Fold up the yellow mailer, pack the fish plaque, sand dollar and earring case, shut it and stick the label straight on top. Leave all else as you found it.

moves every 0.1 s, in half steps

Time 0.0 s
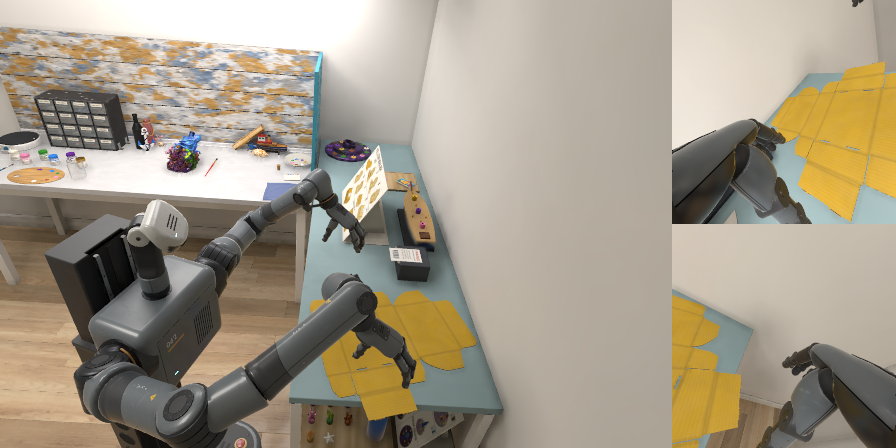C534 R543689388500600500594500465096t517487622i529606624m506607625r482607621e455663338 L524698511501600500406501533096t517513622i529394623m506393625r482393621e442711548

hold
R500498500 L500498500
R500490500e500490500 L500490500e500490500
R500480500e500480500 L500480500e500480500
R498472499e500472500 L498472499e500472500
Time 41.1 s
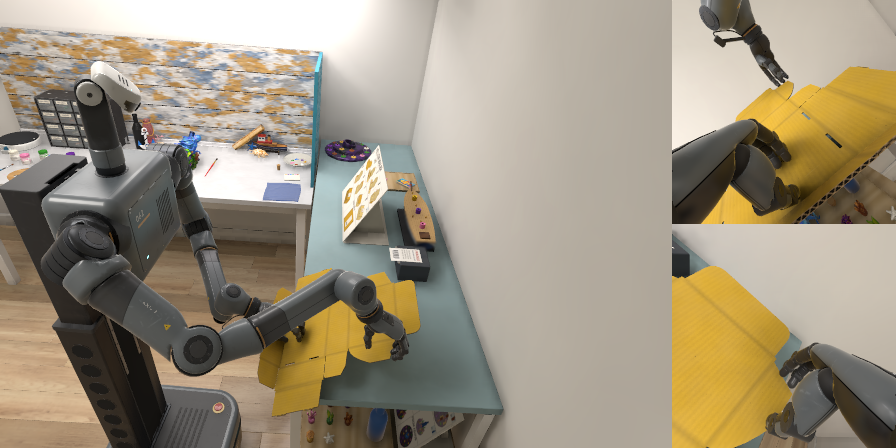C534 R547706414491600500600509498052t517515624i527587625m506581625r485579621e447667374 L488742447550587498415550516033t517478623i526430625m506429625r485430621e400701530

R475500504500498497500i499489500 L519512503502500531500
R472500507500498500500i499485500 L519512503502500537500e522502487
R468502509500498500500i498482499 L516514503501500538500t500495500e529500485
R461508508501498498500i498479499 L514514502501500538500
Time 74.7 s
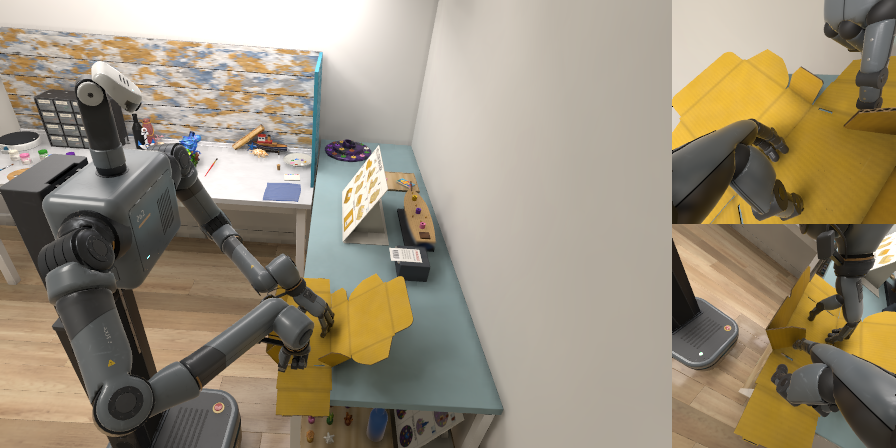C534 R490729405494593463515538591002t539571602i533638601m506541564r487538559e421671347 L503741456501600499405502531058t516490624i527415625m506416624r484414621e416699529

R489454491517530496500i500504496 L485466505502496504500
R489456504520530499500 L474430509502492507500t500502500
R495462514523528501500i500502497 L457428516502486515500t500502500
R506470524527522502500 L439448524504478522500
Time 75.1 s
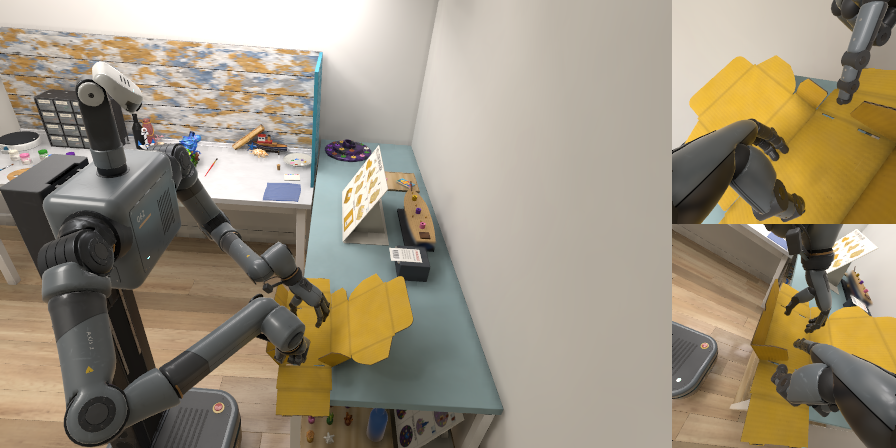C534 R488721405490597477533526591004t539571602i533642598m506541564r487538559e414670343 L498731458497600500404497527061t517491624i527415625m506414625r484414621e414699529

R516478530529518504500 L429462526506476521500e477506499
R521484534530516505500 L426478523505480512500e464506508
R524486540533514505500 L434508514502488491500e438506525
R524488540533514505500 L451538507500494473500e425500538
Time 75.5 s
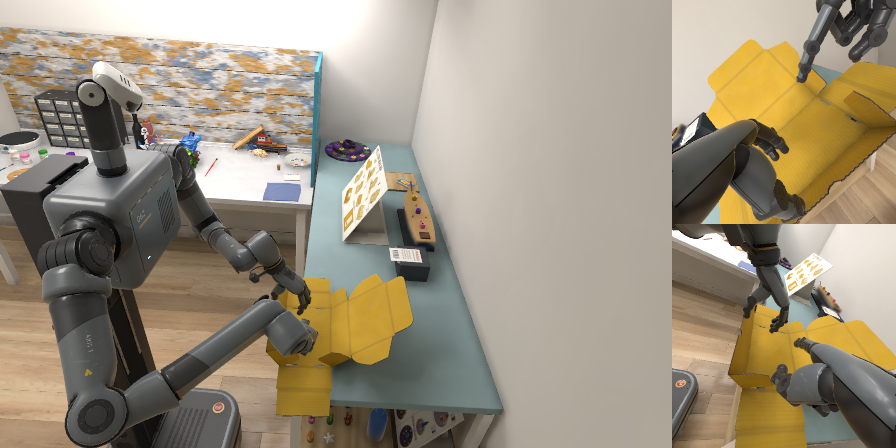C534 R492716414485599504546504588004t539571602i533643596m506541564r487538559e413673345 L482726463490599501401490511062t517493624i527415625m506414625r484414621e405700531

R523488541533514505500 L482566503498498466500e436494537
R523490541533514505500 L508580499495500469500m500499500e458494524
R525492538533514505500 L520572499497500482500e482498508
R525492538534514503500 L520552502500500497500
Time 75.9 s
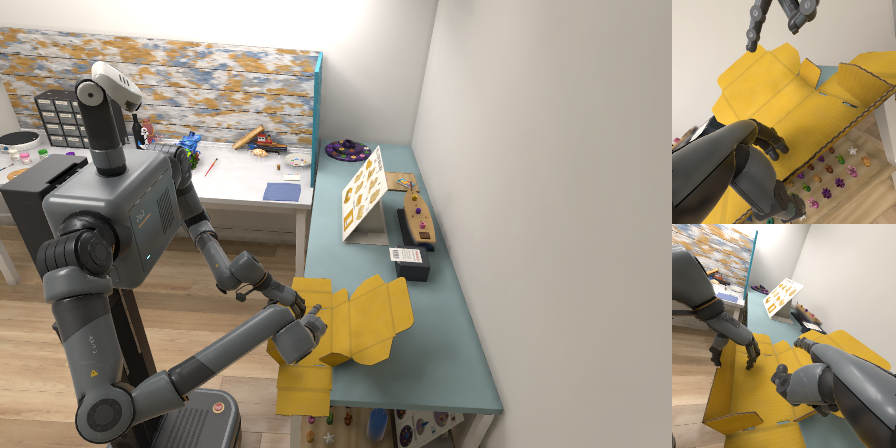C534 R497713424483594530556484582005t539571602i533643596m506541564r487538559e414679350 L482741463510599499401510510062t517493624i527415625m506414625r484414621e396700537

R525490538533514502500 L517520499501500514500
R521490534529512504500 L510508501502500531500i500499500
R515496519516506503500 L511504499503500540500
L511504499504500541500
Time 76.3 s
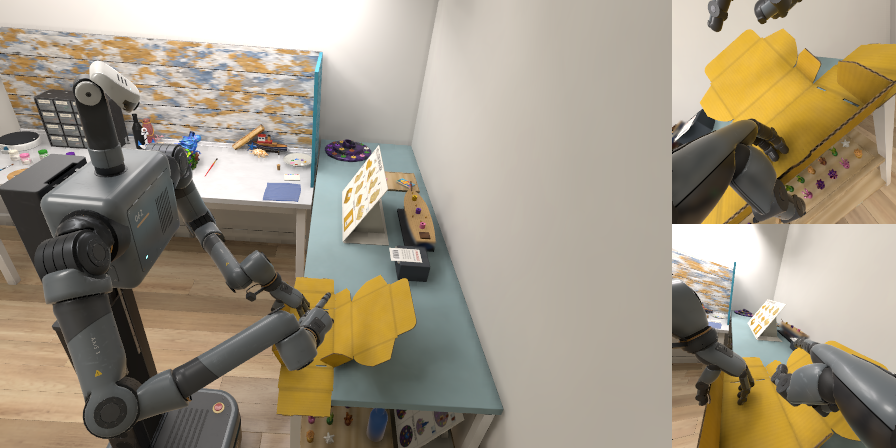C534 R500711431484586549562471573005t539571602i533643596m506541564r487538559e414683355 L485741463498600500401498510061t517493624i527415625m506416624r484414621e403700533

L511506499504500541500m500497501
L508506499504500541500i500496500m500496501
L506506500504502541500m500495501
L503506500502502537500t499499500i501494501
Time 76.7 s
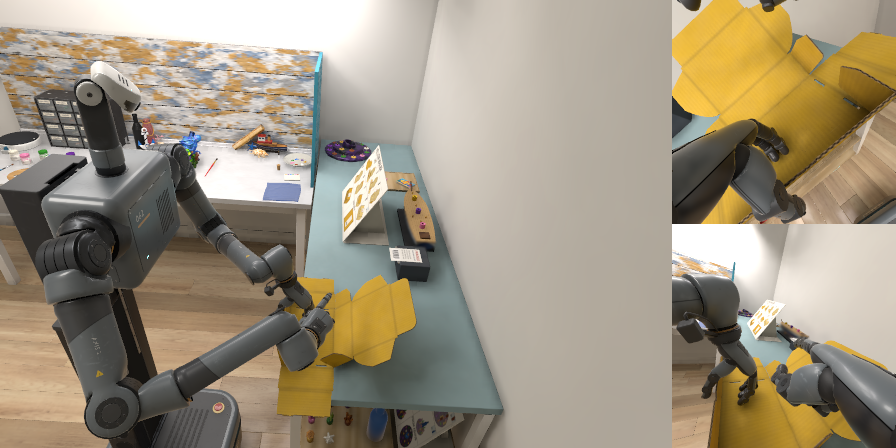C534 R501711431484586549562470572005t539571602i533643596m506541564r487538559e414683355 L487738463469595503405469509061t517493624i527417624m506416624r484414621e414700526

L500510500503502524500m500495501
Li501494500
L494514500
Li501493499m500495500
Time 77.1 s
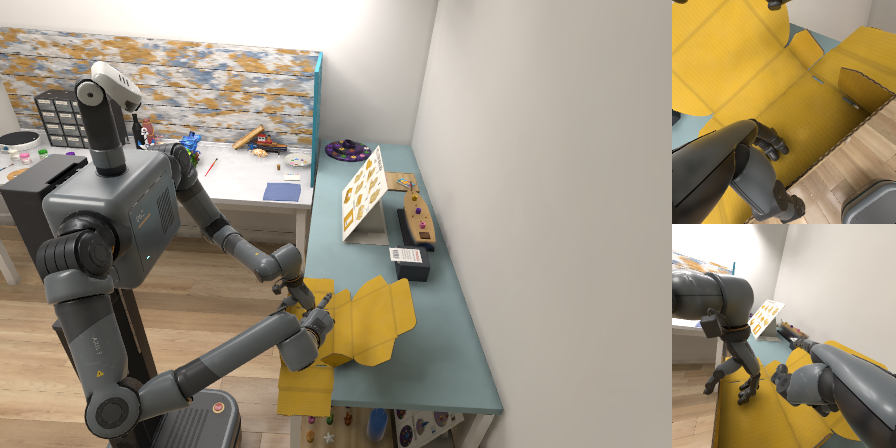C534 R501711431484586549562470572005t539571602i533643596m506541564r487538559e414683355 L487737463462592504408462509061t516493624i527416625m506414625r484414621e417699524

Lt500499499i501493500
R503502500t505495503i499494507m500499507r500499507 Li501493500
Rt513478511i499496506m500501508r500500508 Lt501499500
Rt514477511i499495506m500501509r500501508 L496514499500500506500i501492500
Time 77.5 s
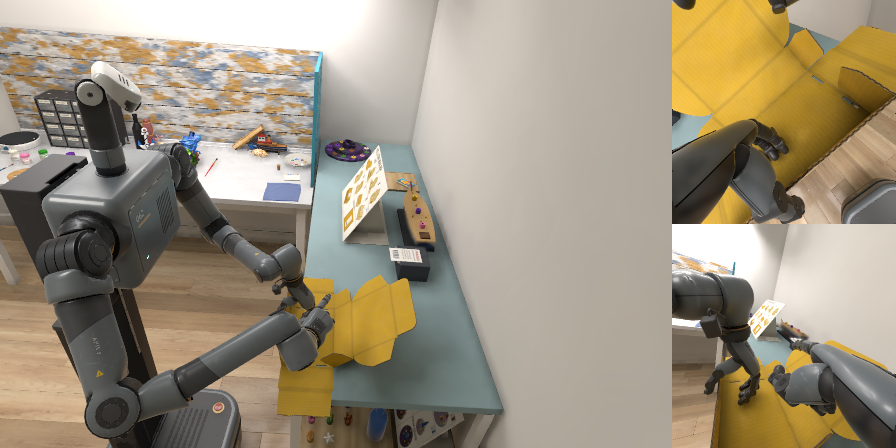C534 R501711431484586549562470572009t545563607i533639601m506540570r487537565e414683355 L487737463462592504408462509061t516492623i527416624m506414624r484414621e417699524

Rt516475508i499488511m500502509r500501508
Rt519467504i499488511m500503509r500502509 Li501491500m500496501
Rt520464499i498487510m500503509r500503509
Rt519463492i498486509m500504509r500503509
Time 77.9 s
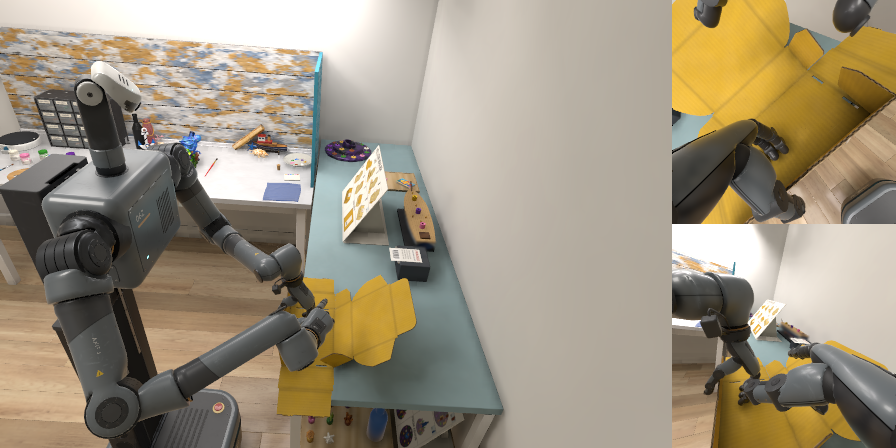C534 R501711431484586549562470572043t568524616i531625614m506543582r487539576e414683355 L487737463462592504408462509061t517492623i527415625m506413624r484414621e417699524

Rt517464485i498486508m500505509r500504509 Li501491500
Rt515466479i498485507m500506509r500505509
Rt513475478i499487505m500506508r500506509 Li501490500
Rt511487480i499491503m500507508r500506508 Lm500497501
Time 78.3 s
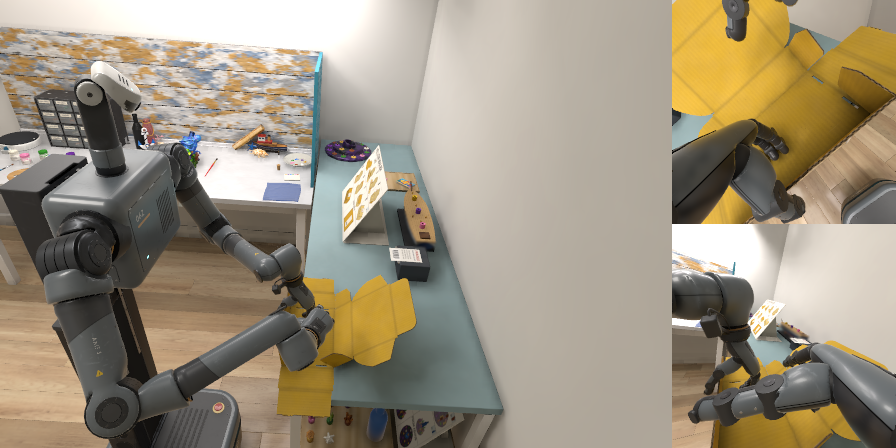C534 R501711431484586549562470572079t590482594i529605624m506550594r487545588e414683355 L487737463462592504408462509061t517492623i527415625m506413625r484414621e417699524

Rt511497484i499493502m500508508r500507508 Lt500500501
Rt511502486i499493501m500509507r499508508
Rt511505487m500509507r499509507 Li501489499
Rt510505487i500495500m500510506r499509507
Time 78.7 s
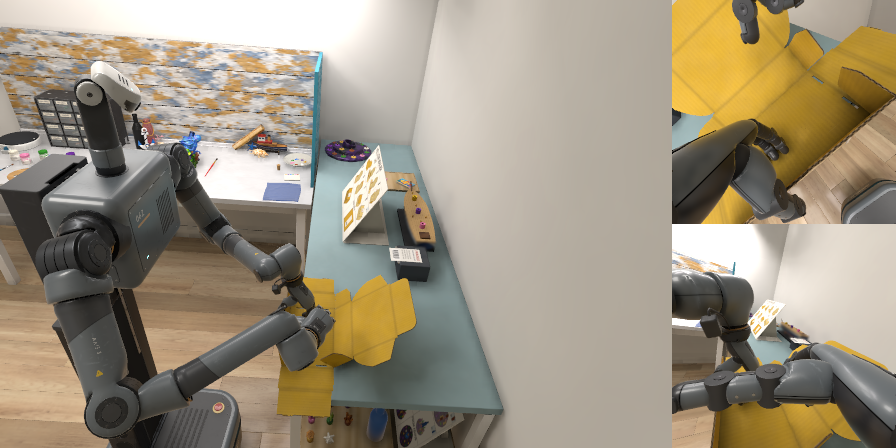C534 R501711431484586549562470572081t604480574i528596626m506561603r486555599e414683355 L487737463462592504408462509063t517493624i527415625m506413625r484414621e417699524

R526526501508500507500t509506487i499494501m500508506r499510506 Lt500499499
R555558501515502516500t509506486i499494500m500506505r499508505 Lm500498500
R571576501518502521500t508507486i500495500m500503504r500506504 Li501489499
R571580501518502521500t507507485i500496499m500503504r500504504
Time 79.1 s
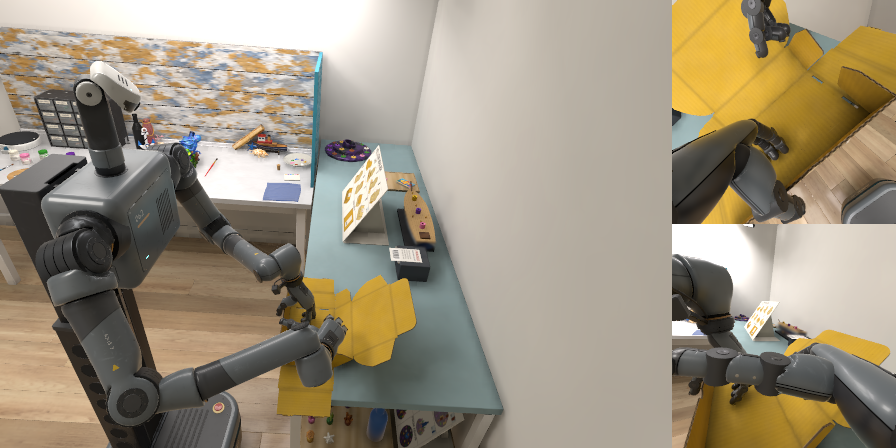C534 R510721431476579557566470569072t616490557i527589626m506570611r485566606e422685363 L487737463462592504408462509062t517493623i527415625m506413625r484414621e417699524

R545574500518502516500t505505484i500496499m500503504r500503504
R510564498513502509500t504506484i500496499m500503504r500503504
R495540496t503506485m500503504r500503503
R498514496502500501500t502505490m500503503r500503503 Li501488499m500499500
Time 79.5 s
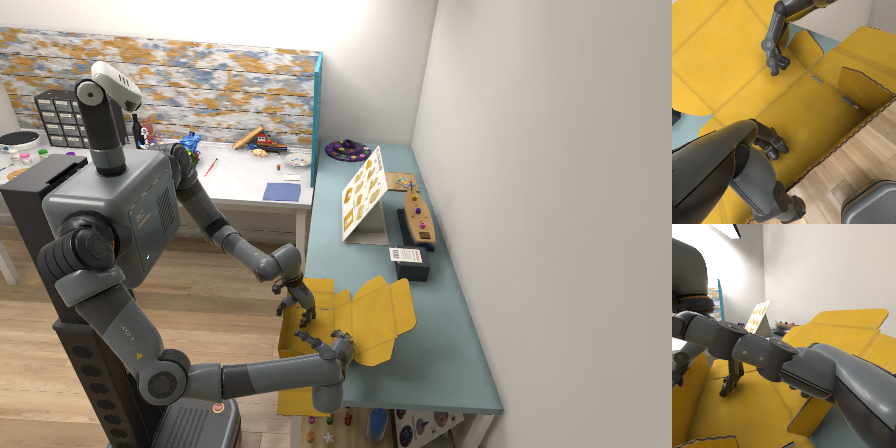C534 R514733432471570565569468566064t623498536i527584625m506574616r485570611e429685372 L487737463462592504408462509063t517493623i527415625m506413624r484414621e417699524

Rm500503503r500503503 Li501488499
Rm500503503r500503503 Lt500499501i501488499m500499501
Rm500503503r500503503 L503502500500500500500i501487499
Rm500504503r500503503 Lm500499501
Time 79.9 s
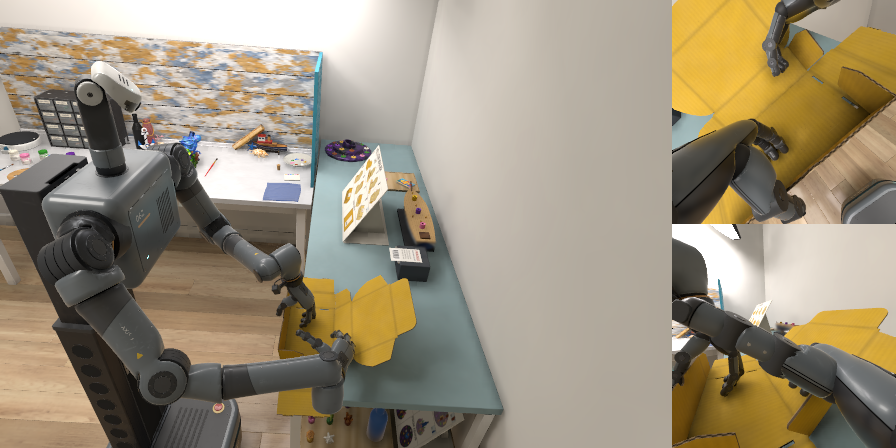C534 R514733432470570565568468566064t623501531i527584625m506578620r485574615e429685373 L487737463463593504408463509065t517493624i527411625m506412625r484414621e417699524

Rm500504503r500504503 Lt500498500m500501500
Rm500504503r500504503 Li500495500
Rm500503502r500504502 Li500496500
R500502500r500504502 L500510500500500506500i500498500
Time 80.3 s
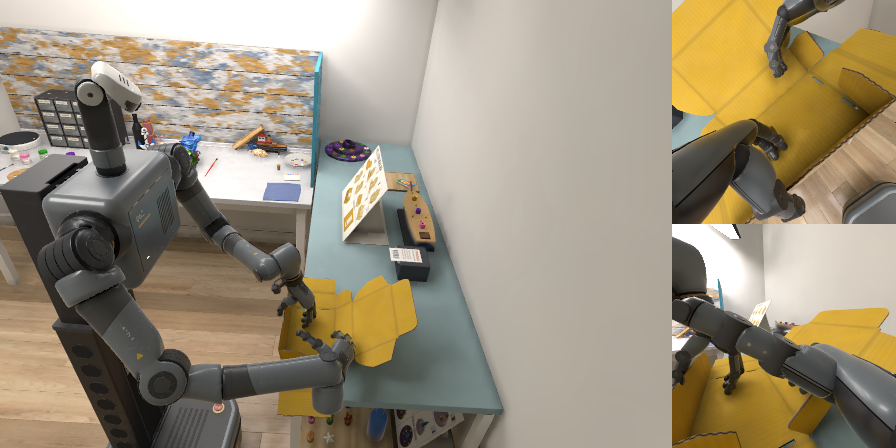C534 R514733431470570565568468566066t623500531i527584625m506583624r484579619e429685372 L487737463463593503408463509065t517492624i528408625m506413625r484414621e417699524

R499506502502500501500r500504502 L497518500501500508500i500499500
R492512501501498498500 L493524499501500511500i500499500
R476518497501492490500 L492524501i500499500
R463522494499486483500 L489524501i500501500
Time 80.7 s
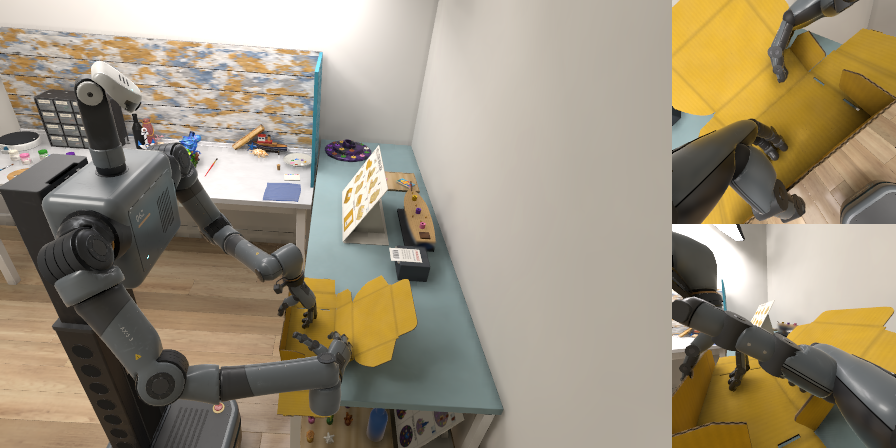C534 R511735431471571564566466567066t623501531i527584625m506583624r484583621e428686372 L488737463462592503408462509064t517492624i528410625m506413625r484414621e417699524

R463516494497482476500 L489524501
R469514496495482472500
R473516500497482470500r500501500 L489524501504502511500t500500499i500502501
R476518500498482472500 Li500503501
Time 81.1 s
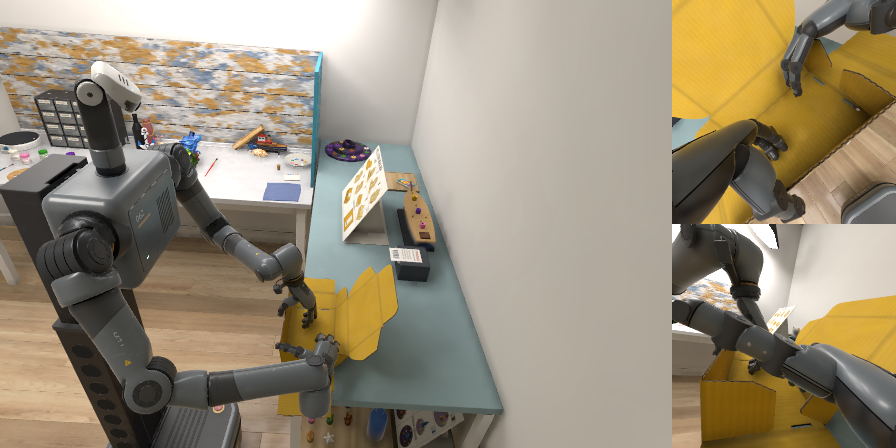C534 R504738431478578558548456576066t623501531i527584625m506583624r484584621e422689370 L488737463462593503408462509064t517493624i528410624m506413625r484414621e417699524

R479520500498484472500
R480522501499486470500 Li500504501
R482524503501486469500 Lt500499501
R483526504501486472500r500499500 Li500504501
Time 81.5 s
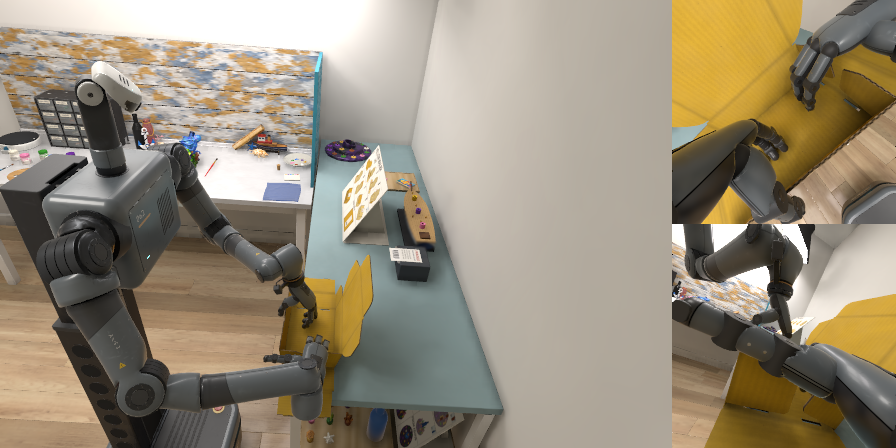C534 R500742430489582556530449581066t623501531i527584625m506583624r484584621e418691370 L488737463463593503408462509064t517493623i527411624m506413625r484414621e417699524

R488528505503490476500 Li500505501
R490528505502494480500
R492528503501498487500 Li499506500
R493526502501498493500
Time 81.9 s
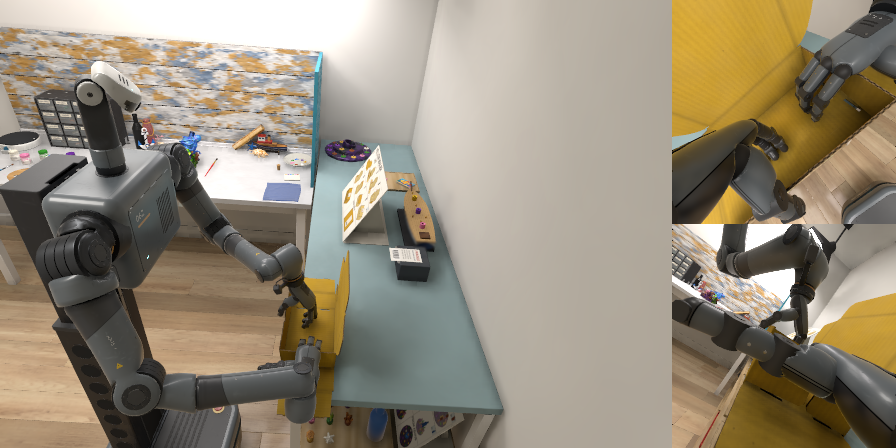C534 R498747432502582557514444582067t623501531i527584625m506584624r484584621e415693372 L488737463463593503408462509064t517493624i527412625m506413625r484414621e417699524

R493526502 Li499506500
R493526502500500500500m500499501r500501500 L490520502i500503501
hold
Rm500498502
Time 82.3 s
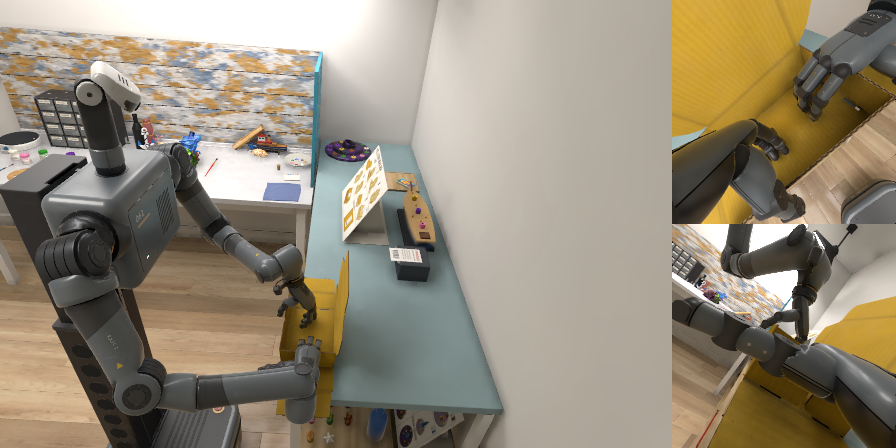C534 R498747432502582557512443582067t623501531i527584625m506584624r484584621e416693372 L488737462462592504408461509060t517492624i527417625m506414624r484414621e418699524

L489520504502500504500i500500501m500499500
Rm500497501 L488524505499502492500i500499500
Rr500499500 L485526508499504477500
L484528510498504472500i500497500
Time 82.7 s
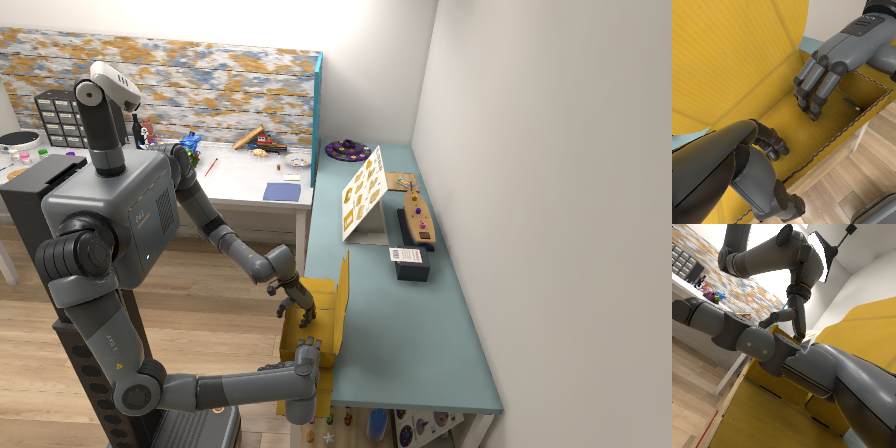C534 R498747431502582557512443581067t623501531i527584625m506585625r484584621e416693372 L487738463473596503404473511060t517492624i527417625m506415624r484414621e412700527

L484514510498504475500t500501500i500497501
L484480510501504487500i500496501m500498501
L488442508501504498500i500498500m500499501
L501414508500508506500m500501500
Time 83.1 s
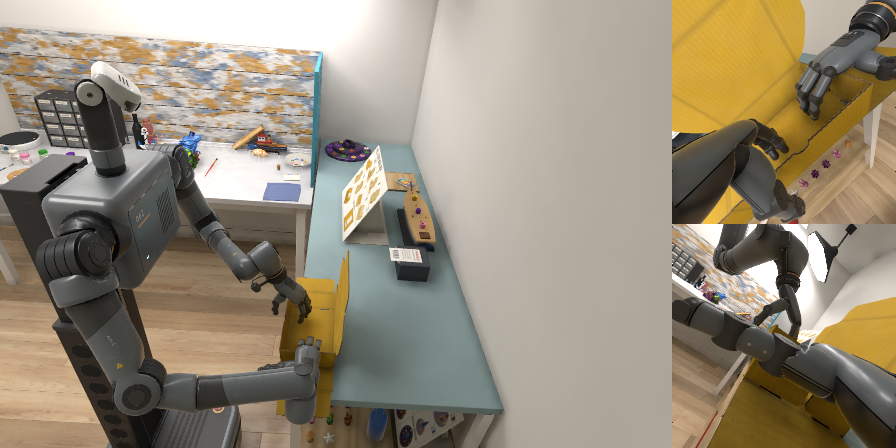C534 R498747432502582557512443581067t623501531i527584625m506584625r484584621e416693372 L484733464487599502402487514063t517493624i527414625m506413625r484414621e406700533

L517412517501514508500
L538428533502524510500i500501500
L553448549504530514500
L553464567505530518500
